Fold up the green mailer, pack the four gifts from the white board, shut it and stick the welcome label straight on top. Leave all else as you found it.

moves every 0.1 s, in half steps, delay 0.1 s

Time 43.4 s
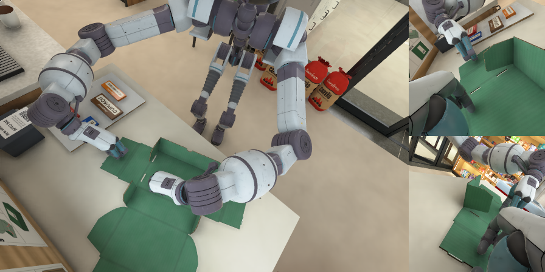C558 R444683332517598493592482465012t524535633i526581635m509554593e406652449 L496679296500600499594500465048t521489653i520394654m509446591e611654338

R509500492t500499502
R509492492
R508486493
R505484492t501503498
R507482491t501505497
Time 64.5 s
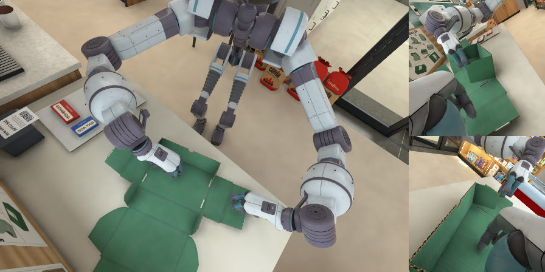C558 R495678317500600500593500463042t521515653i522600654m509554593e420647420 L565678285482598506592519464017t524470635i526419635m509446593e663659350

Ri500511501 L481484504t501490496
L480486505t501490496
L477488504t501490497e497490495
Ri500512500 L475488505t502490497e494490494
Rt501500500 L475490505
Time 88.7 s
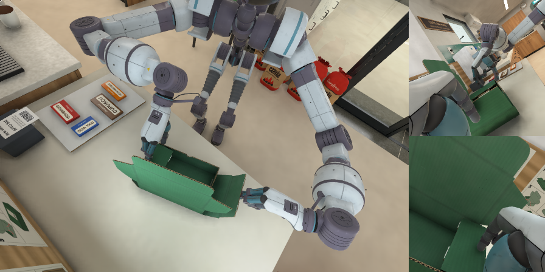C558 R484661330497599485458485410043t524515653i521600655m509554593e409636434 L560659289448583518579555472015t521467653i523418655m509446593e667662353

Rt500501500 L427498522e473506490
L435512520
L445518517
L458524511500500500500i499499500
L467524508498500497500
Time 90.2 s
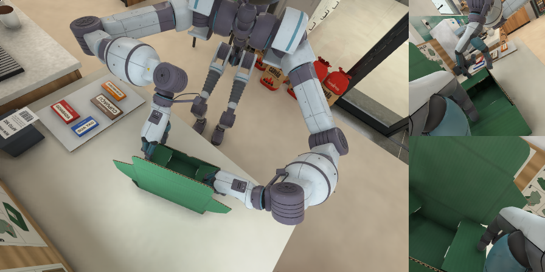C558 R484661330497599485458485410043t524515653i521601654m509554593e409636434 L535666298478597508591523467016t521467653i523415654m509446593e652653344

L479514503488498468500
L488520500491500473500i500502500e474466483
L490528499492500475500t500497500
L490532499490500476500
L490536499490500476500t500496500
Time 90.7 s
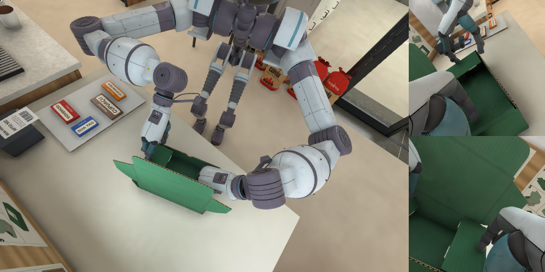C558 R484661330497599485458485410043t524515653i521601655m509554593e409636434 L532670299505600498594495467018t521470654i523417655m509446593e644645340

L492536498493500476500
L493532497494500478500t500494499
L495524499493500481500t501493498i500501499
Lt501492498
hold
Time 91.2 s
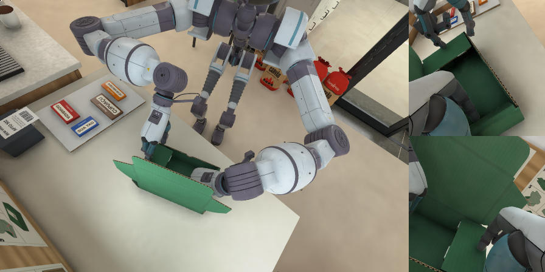C558 R484661330497599485458485410043t524515653i521601655m509554593e409636434 L532676299524597491591475468018t521470654i523417655m509446593e639642338

Lt501494499
Ri501502501 Lt501492498i501506499m500500498
L496506498t501485497i502514497m500500496
L498506497499500498500t503474493i504523493
Ri501502500 L500506496498500497500t504465489i505528490m500500496
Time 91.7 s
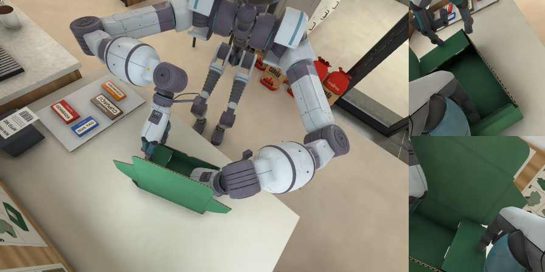C558 R484661330497599485458485410043t524515653i521601655m509554593e409636434 L532676299525596491591474468012t521467653i524423653m509446589e639642338

L502506496m500500496
Rt499501500 L502506496t503466488i504525490m500500496
L501506497503502501500i503520491m500500496
Ri502499500 L501506497504502502500t503471489i502515494m500500496
Rt499501500i502498500 L502506496503500505500i503515494m500500496
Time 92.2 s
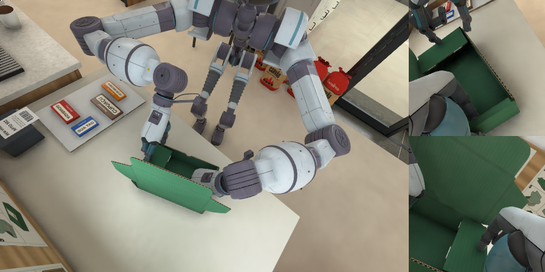C558 R484662330497599485458485410043t523515653i521603654m509554593e409636434 L534676298525596491591473468000t522458651i525434650m509445584e639642338

L504506495503500505500m500500496
Rt498501500i501497501 L506506494502500508500t504472489m500500496
Rt499501500i501497501 L508504493503500510500
Ri501497501 L509506495504500511500
Ri501496501 L508506493505500513500
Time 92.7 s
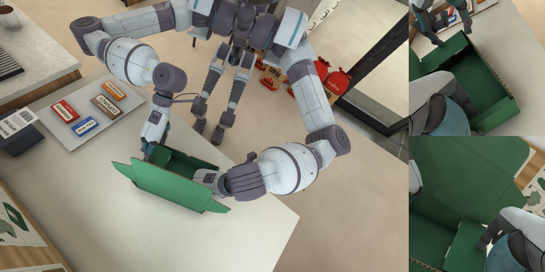C558 R484662330497599485458485410043t522515653i522603655m509554593e409636434 L534676298520598492592478467000t522458652i527434651m509442581e642643339

L508506493505500513500
Rt501501500 L508506493507498512500t504472489i502516493m500502499
Ri500495500 L508506493508498514500m500502499
L508506493506498515500
Ri500494500
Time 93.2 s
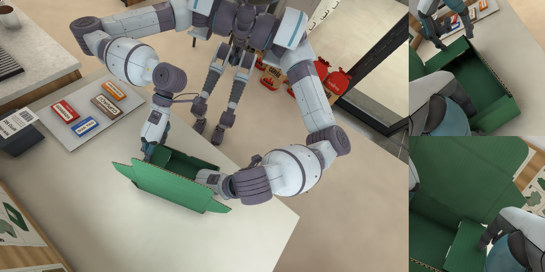C558 R484661329498599485458485410043t522515653i522603655m509554593e409636434 L534675298513599494593486466001t523458652i527434651m509440581e644646340

Lt504471488m500503500
hold
Ri501493500
L505508492m500503500
L503514493501498497500e502496499
Ri501492499 L500522496498498489500e490488494
Rt501501500 L496528498497498483500
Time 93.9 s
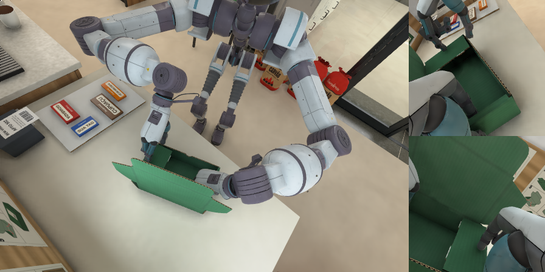C558 R484662329498599485458485410043t522515653i521603655m509554593e409636434 L534676298518598492592481467000t523458651i527434652m508441580e643643339

L496530498497498483500t505472489m500502499
Ri501491500 L496530498498500489500t502473490i502518491m500502499
Rt502500500i501490500 Lm500502498
Ri501489500 L500528496502500499500
hold
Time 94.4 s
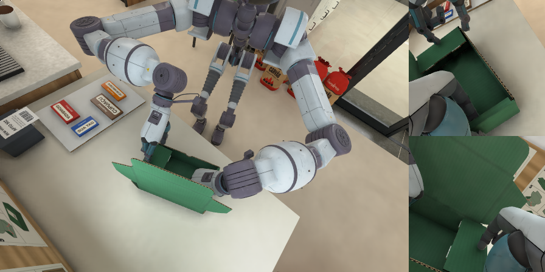C558 R484662329498599485458485410044t524515653i521603654m509554593e409636434 L534677298526596490591472468000t522459652i526436650m509444579e640641338

Ri501488500 L501522495t503473490i503515494
L501506495503500501500t502474491i502513495
Ri501488500 L501490495503500505500t502476491i502512495
Ri501488500 L506476494505502513500t502477492i502512495
Ri501488500 L510468494508502521500t502479493i502511496
Rt501502500 L515476491514500536500t502480493i502509496
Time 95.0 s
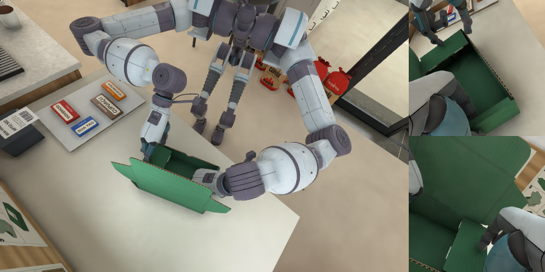C558 R484661329498599485458485410044t524514653i521601654m509554593e409636434 L534674298520598492592478467000t522459652i526435651m508443578e642642339

Ri501489500 L519488489520498553500t501481494i501507497
Rt500503500 L521500488524498563500t500483494i500503498e569570538
L517508490523500558500t500487496i500504498e559572540
L511508491516500539500t500486496i501510497e534548526
Lt501483495i503516495e515524514
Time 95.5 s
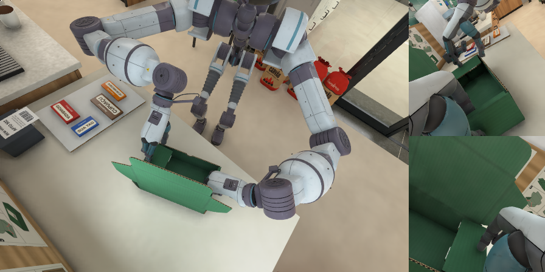C558 R485661329498599485459485410044t525514653i521601655m509554593e409636434 L536672298478597507591523467000t522457652i525431652m509444579e655656346

Rt500504500 Lt501482494i503518493
Lt501484495i502515494
Lt500489497i501510496
Rt499504500 Lt500492499i501507498
L498502497502500503500t500494499i501506498
L496504498503500505500i501506498
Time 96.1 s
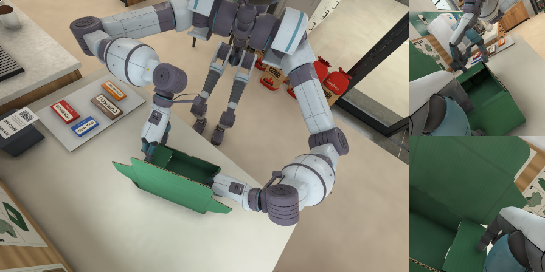C558 R485661329498599485459485410043t525514653i522601655m509554593e409636434 L536672297474596509590527467000t522457653i525431654m509444579e656657347

Rt499504500 L495506499501500506500t500495498i501508497
L493504500
Rt499505500 L491508501501500502500
L492512502
Ri501489499 L494520501i501506498
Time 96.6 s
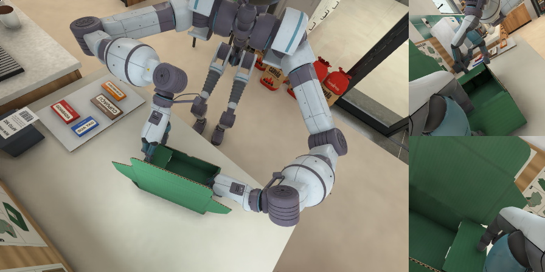C558 R485661329498599485459485410043t525515654i521601655m509554593e409636434 L536673297471595510590531468000t521459653i525432653m509444579e656659347

L496524500
L496530500
L493536500
L493538500t501491498i501503499
Rt498503499 L495538499
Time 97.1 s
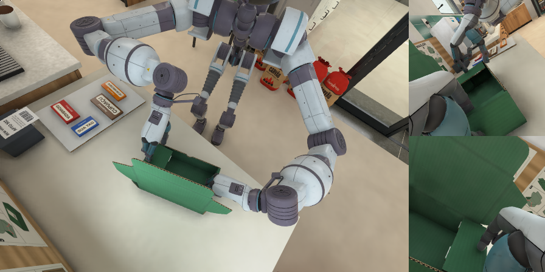C558 R485661329498599485459485410042t525516654i521602655m509554593e409636434 L536674297470595509589531468000t521459653i525432653m509444578e656660348

L496538500
Li500503499
hold
Rt499502500i501487499
hold
R496510505
R498490513t500502500
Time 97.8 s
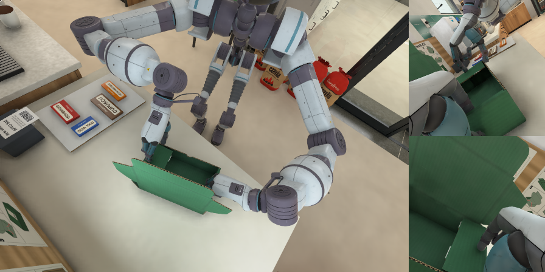C558 R485661330498599485459486410040t523516653i522598654m509554593e409636434 L536674297470595508589531468000t522458652i525432653m509443577e656660348

R489468516t500500501i501490500
R470452513t499498500i500497500
R466462509i500501501e487472522
R479484501i499507501
Ri499510500
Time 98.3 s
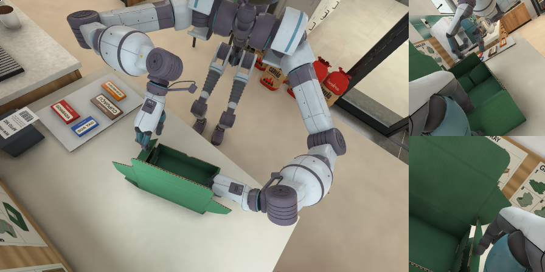C558 R480652334499599487458488410037t522515653i522592655m509554593e407631438 L536674297470595508589531468000t522458653i525432653m509443577e656660348

Ri499509500
hold
hold
R497504495
R496506493
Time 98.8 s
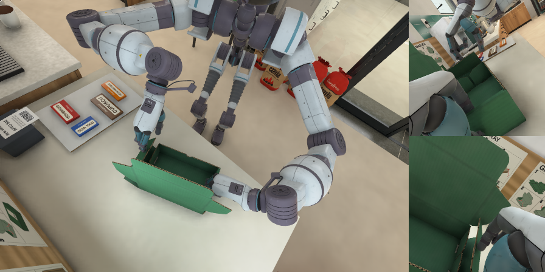C558 R480653334499599488458488410042t522515653i521600655m509554593e407631438 L536674297470595508589531467000t522458653i525432653m509443577e656660348

R495508491
R495508491
hold
hold
hold
R485510502488504503500t499505500i500496500
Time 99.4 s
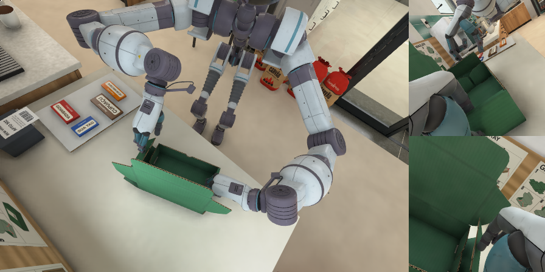C558 R479653333499599488458488410042t522515653i521600655m509554593e407631438 L535674297470595508589531467000t522458653i525432653m509443577e656660348

R471516506474508504500t499509500i500493500
R464520510468512505500t500511500i501490500
R464520510467512503500t500511500i501489500
R466522509467512503500t500509500i501489500
R466522509468512505500t501500500i500497500e485522558
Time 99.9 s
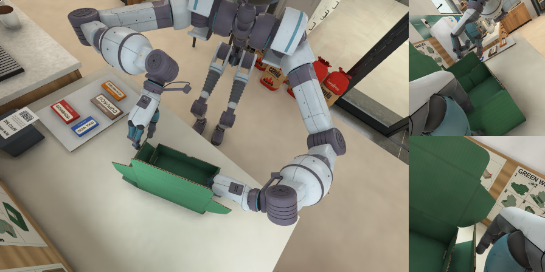C558 R472656335494594465452467419024t521527653i522589655m509554593e402638452 L535674297470595508589531467000t522458653i525431653m509443578e656660348

R465522507468512505500t501509498i501490498m500500497
R465524504468510505500t502521494i503480493m500499496
R466536497470510504500t503529491i505473490
R467544487473510505500t502521494i503483494m500500496
R473552474t500512497i501491498m500500496
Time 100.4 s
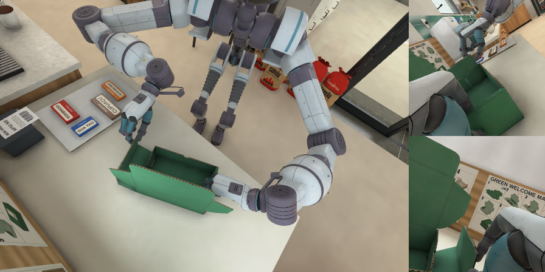C558 R463661336486580442446444437000t523548648i526565648m509554589e400645464 L535674298470595508589531467000t522457652i525430654m509443577e656660348

R487552466494504501500t500503501i500499502m500500496e507524491
R513534467498506501500t500499501i500502502m500500496e515522459
R535512472499512503500t500493502i499507503m500500496e523524433 L499536498
R547496477501514502500t500496502i499503502m500500496e529524420
R543488479503514501500t500495503i499504503m500501498e530518422
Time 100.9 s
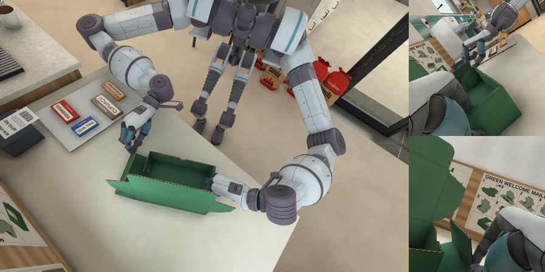C558 R463668331481577438444440443000t522547649i526568651m509554583e403650457 L535674298470595508589531468000t523456652i524430654m509443577e656660348

R537486480t499491503i498511503m500500507e521510441
R533484481500498500500t500490502i498515502e513498464
R523488484500490500500t500492501i498514501
R511496491i499508500m500500503
Rm500500503
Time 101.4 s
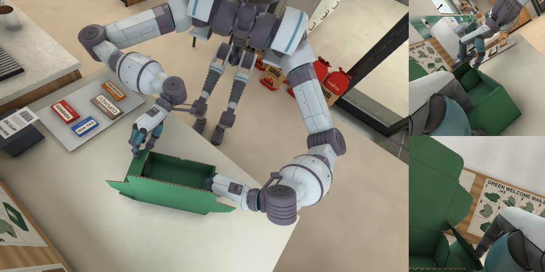C558 R473663327480577439443440444016t522534653i522587655m509554589e408651445 L535674298470595508589531468000t523456652i524429654m509443577e656660348

hold
Ri500498500m500500503 L500504496500500500500
Ri500497500m500501502
Ri500496500
Ri500496500
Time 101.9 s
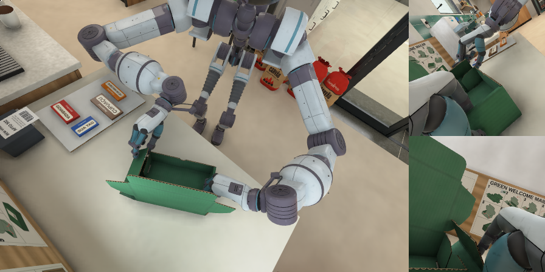C558 R473663326480577439443440444017t522533653i522588655m509554592e408651445 L535674297470595508589531467000t523456652i524429654m509444578e656660348

Ri500495500
hold
R505500497499490503500i501495499 L499518503504500500500
R513496495498476508500 L500534504506500499500
R518494494497468511500i500496499 L501538506506502499500
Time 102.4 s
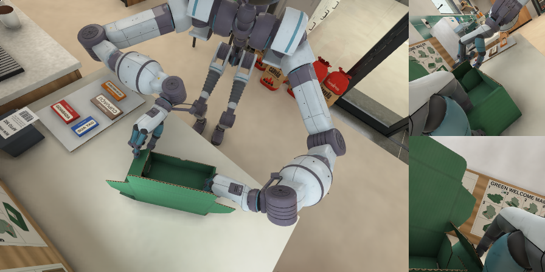C558 R474663326482576438447439441016t521533653i523584655m509555593e406650448 L535674297470595509589531468000t522457652i524429654m509444578e656660348

R518492491497464511500 L499538505505502497500
R515496491498452513500e472464563
R513498490502438515500t505499501e467448581
R509500492506432515500t507499501e472442575
R509502492512440512500t509499501e478442553 L498538504
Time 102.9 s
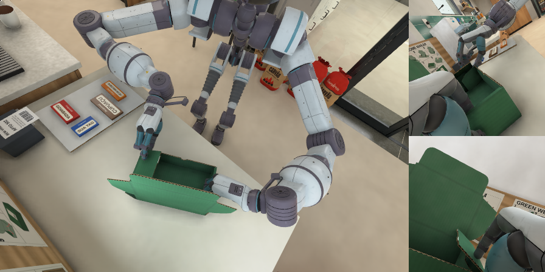C558 R478661325498575434485434426014t516534653i523581654m509555593e400640463 L535674297470595510589531468000t522457652i524430654m509443576e656660348

R509504492516448511500i499500500
R511504491518452510500t509500500
R510504489521460508500t509500500i499501500
R509506488526470508500t510501500i500501500e501434474
R508508486530476508500t509503500e507438461
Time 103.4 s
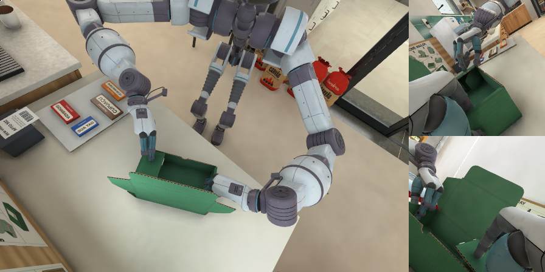C558 R480662324514585449526447419018t520530653i523582655m509555593e398624464 L535674298470595509589531468000t522457653i525430654m509443577e656660348

R510510485533478508500
R508512479532476511500t507505500e514446445
R507518473533472513500t506507499e521470429
R507524468535466516500t504511499e525488420
R509526469533456520500t501515498e530506410
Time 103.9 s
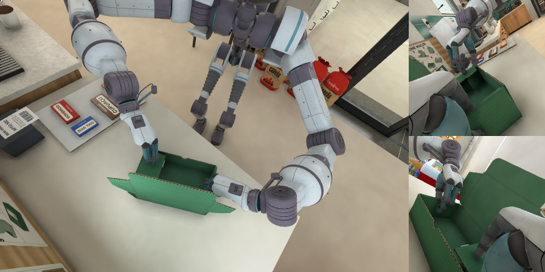C558 R481662321514595472548468418026t528523655i523583654m509555593e401614452 L535674298470595510589531468000t522457653i525430654m509443577e655660348

R513532471534446522500t498518497e535522402
R512536474532428525500t496521496i500498501e546548386
R512536477528414528500t495522496i500495501e560546374
R511544484526422529500t493524495i500493500e564520380
R511558487524454532500t486525495i501491500e552492408
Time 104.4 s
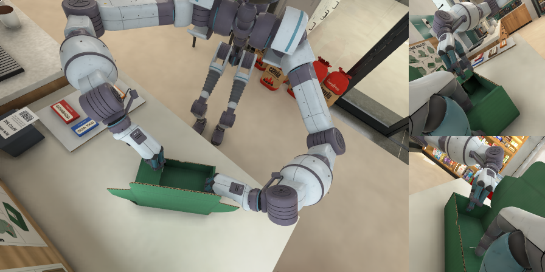C558 R482662318506600493589492455028t538523655i522589656m509555593e411621429 L536674298470595509590531468000t523457653i524430654m509443576e656660348

R509572488523482535500t483526494i502488498
R507588491522494536500t482526494i502487498
R501600495520494534500t480522494i502486498
R496608498521492532500t478524494
R494514485502500499500t477526493i502488499e500500500 L494514485502500499500
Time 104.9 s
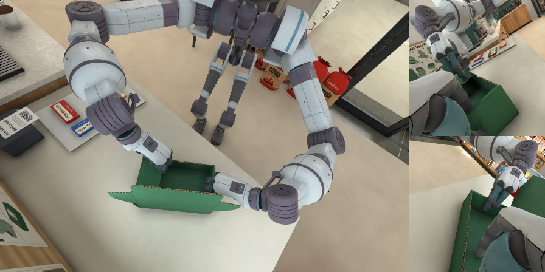C558 R485661316487599501592512463022t537527654i522585654m509555593e417615419 L536674299470595509589531468000t523457653i524430654m509444576e656661348

R490514487500500496500t475529492 L494514485
Rt483528490
Ri500499500
Rt494521492i500501500
Rt496521493i500502501
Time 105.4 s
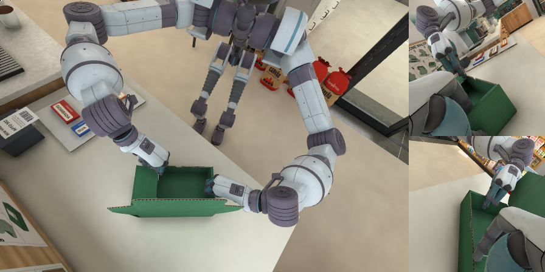C558 R483661315490600500591509461010t515535653i524576654m509555593e416615421 L536674297470595509590531468001t524458653i525430654m509444577e656660348

Rt497521493i499504501
Rt498520493i499505501
R510516506504500502500t499520493i499506501
R514518515504504502500t500520494i499507502
R520518530502512503500t502519494i499508502
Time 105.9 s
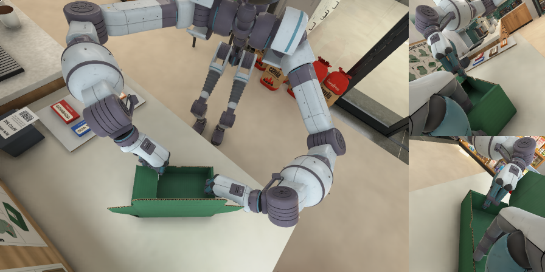C558 R483661315490599501591510459010t514536652i524577654m509555593e415615422 L536674297471595509590531468001t524459653i525430654m509444577e656660348

R524518540502518503500t503518495i499508502
R528518546503522501500t504518495i499509502
R530518547503524501500t505517495i498510502e482490532
R534518545504524502500t506517496i498511502e486484527
R536518541504524502500t507516496i499511502
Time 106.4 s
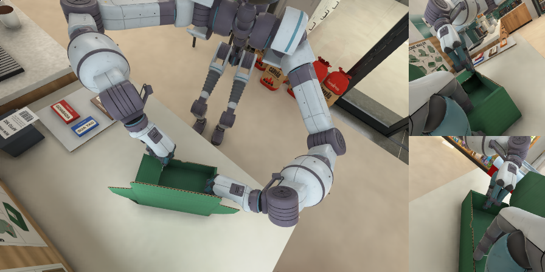C558 R488661326490599503581510442010t515536652i523579654m509555593e410612431 L536674297471595509590531468001t523460653i525432653m509444578e656660348

R531518533503522501500t507515496i498512502 Lt501489497
R527518526503516501500t508515496i498512502 Lt502489498i500502500
R518520515503510501500t509514497i498512502
Rt509513497i498512502 Lt503489498
Rt509513497i499508501 Lt504489497
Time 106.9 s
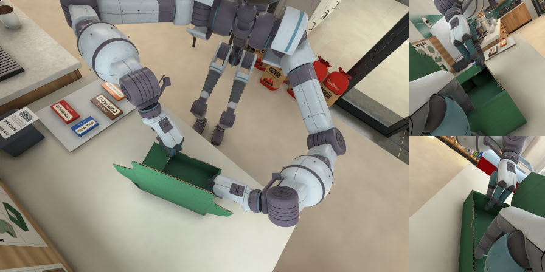C558 R494662334490599504572510431014t518536652i522587656m509555593e408610435 L536674297471595509590531468001t521460653i525433653m509444578e656660348

Rt509513497i500503500
Rt509512497i501496499
Ri501492499 Lt504489497i500501499
Rt509511498i501492499
R504514500t509511498 Lt505489497
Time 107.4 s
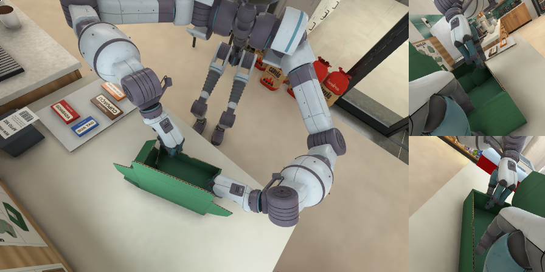C558 R494662333489599505572511431015t520535652i522587655m509555593e409610434 L536674297471595509590531468001t521460653i525433653m509444578e656660348

R505490501t509511498 L494520501
R507458508t509511498i500499500e500476504 L494526501
R505432509499504498500 L495532503t501489497i501503499
R501424509496510498500t502508498 L495538503
R482444506489522493500t496495501 L494544501i500503499
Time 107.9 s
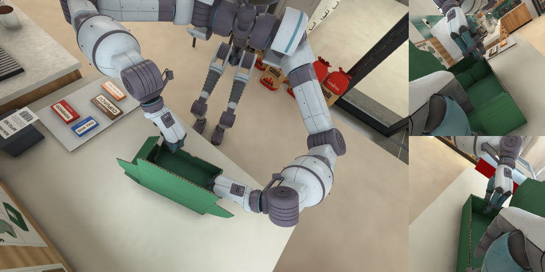C558 R495652335490599504571510430005t529544651i523583655m509555593e408605436 L536674297470595508589531468001t521459653i525432653m508443578e656661348

R466470502482534490500t493490502 L497546502t501490498
R458492500478540490500t494490502 L497548502
R459502497477542488500t496494501
R460508496477542488500e476516565
R459508494477542488500e480514561 L494548501
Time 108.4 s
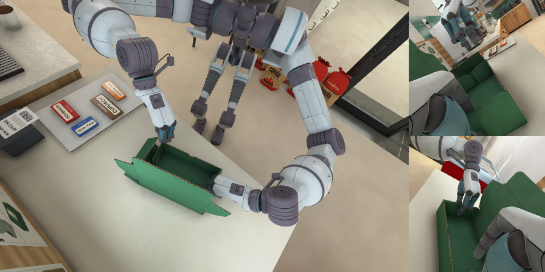C558 R487645336498599488544490411014t522534653i523583655m509555593e401607452 L536674297470595508589531468001t521459653i525432653m508442577e656661348

R459510494475542489500t500499500e483518554
R460510496475542489500
R460512496475542489500
R461508493475542489500
R462510495478542490500
